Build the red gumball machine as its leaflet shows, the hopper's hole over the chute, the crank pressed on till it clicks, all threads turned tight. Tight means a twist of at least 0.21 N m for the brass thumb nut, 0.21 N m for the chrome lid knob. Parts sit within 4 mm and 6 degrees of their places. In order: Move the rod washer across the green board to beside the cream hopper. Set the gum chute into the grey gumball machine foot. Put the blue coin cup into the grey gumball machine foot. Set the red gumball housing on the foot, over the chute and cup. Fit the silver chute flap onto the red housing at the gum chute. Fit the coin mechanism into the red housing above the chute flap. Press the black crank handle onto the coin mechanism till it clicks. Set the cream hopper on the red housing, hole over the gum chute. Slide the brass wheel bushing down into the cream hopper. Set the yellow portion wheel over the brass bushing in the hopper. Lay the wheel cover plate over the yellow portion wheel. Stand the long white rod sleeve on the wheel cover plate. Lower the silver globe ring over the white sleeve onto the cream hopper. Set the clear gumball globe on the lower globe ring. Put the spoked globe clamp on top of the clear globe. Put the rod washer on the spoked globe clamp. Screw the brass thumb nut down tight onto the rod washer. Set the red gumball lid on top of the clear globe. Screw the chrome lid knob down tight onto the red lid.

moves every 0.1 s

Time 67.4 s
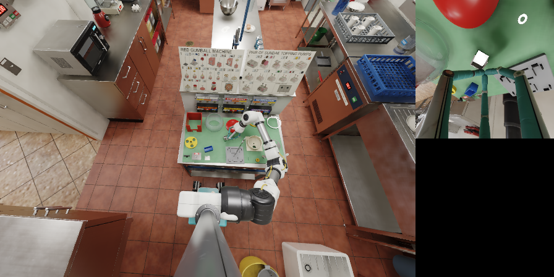C566 R545765370462591485536500407005t500491697i508504696m492504696e606710298

Rt500489504i509505505m491505505
hold
hold
hold
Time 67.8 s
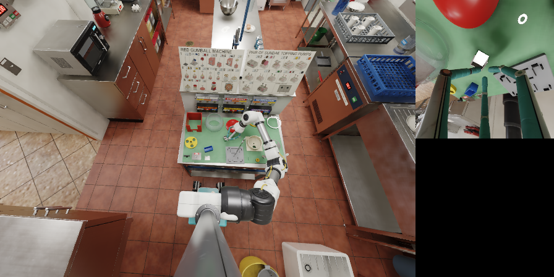C566 R545765370462591485536500407022t500482700i515508700m485509700e606710298

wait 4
R497508499500501500500
R496518500
R496524500
R497522500
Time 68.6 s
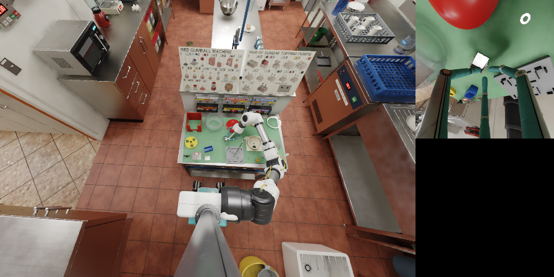C566 R544769370462591485535500406022t500482700i515508700m485509700e605711298

R498515499
hold
hold
Rt500503500i497498500m503498500
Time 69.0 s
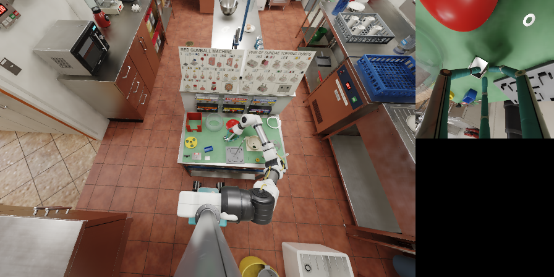C566 R544773370462591485535500406022t500482700i515508700m485509700e605712297

Rt500505500i495497500m505497500
Rt500505500i495497500m505497500
Rt500505500i495497500m505497500
Rt500505500i495497500m505497500
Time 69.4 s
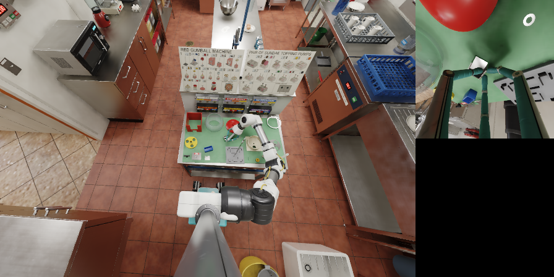C566 R544773370462591486535500406011t500488700i510506700m490506700e605712297

Rt500505500i495497500m505497500
Rt500501500i495497500m505497500
Rt500505498i495496497m505496497
Rt500511495i488492493m512492493
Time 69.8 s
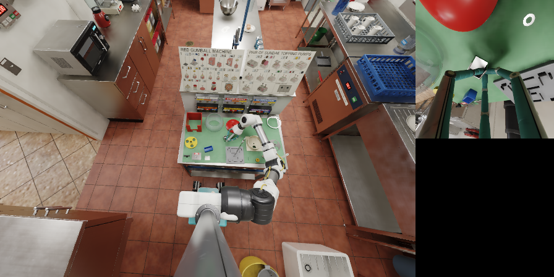C566 R544773370462591486535500406002t500490700i505503700m495503700e605712297

Rt500517493i481488490m519488490
Rt500517493i481488490m519488490
Rm518488491
Ri482488491
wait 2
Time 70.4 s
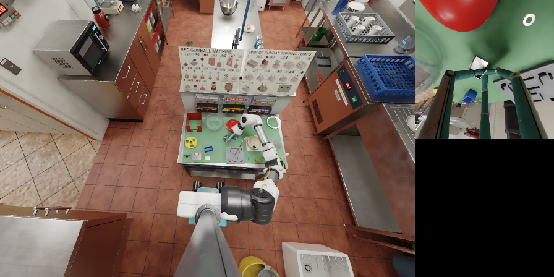C566 R544773370462591486535500406000t500492699i504503699m496503699e605712297

R501486498500501500500
R505474496500503500500
R516468489500510499500i481488490m519488490
R529470479500517499500e531495469
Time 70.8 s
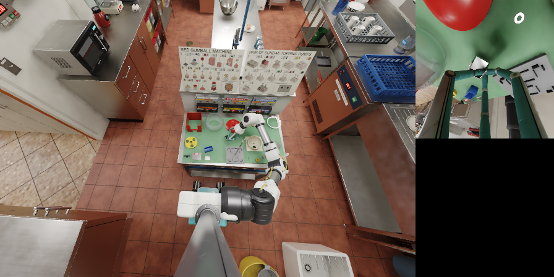C566 R547766368461591488530500404000t500492699i504503699m496503699e608711296

R543474470499526499500
R553476463499531499500
R559477460498534499500
R560477458498536500500
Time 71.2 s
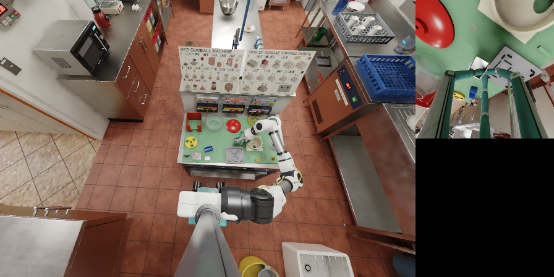C566 R561760360460592499500499400000t500492699i504503699m496503699e622707278

R560478458497536500500e545466425
R558478458497536500500e541458426
R552480462497533499500e536450434
R545483466497530499500e532442442
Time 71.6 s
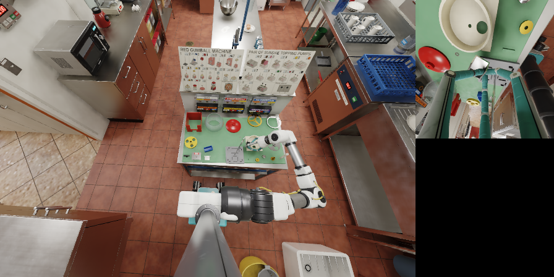C566 R580753348463592512461496408000t500492699i504503699m496503699e635695255

R539485470498527499500e520456448
R538486470497527499500e505484446
R540486467497529499500e492508443
R544485461496532499500e483519439
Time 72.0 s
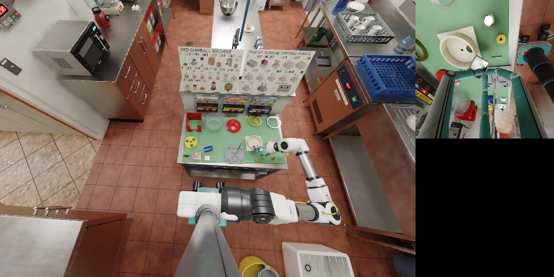C566 R595748337469593522431494428000t500492699i504503699m496503699e639686237

R546483453495535499500
R545480446495535499500
R542477440494534500500
R538475437494532500500
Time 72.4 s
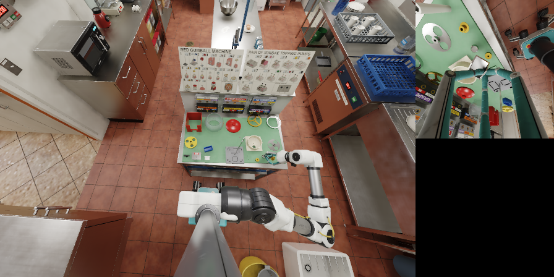C566 R611742321479594528409491460000t500492699i504503699m496503699e631693217

R533473436494531501500
R530472436495529502500
R528471435495528502500
R523476446496523502500
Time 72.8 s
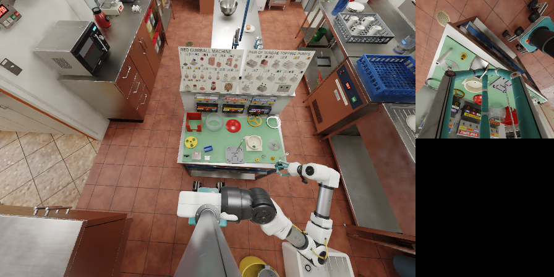C565 R622734301486595529401488492000t500492699i504503699m496503699e620697200

R513484465
R505493484498507501500
hold
hold
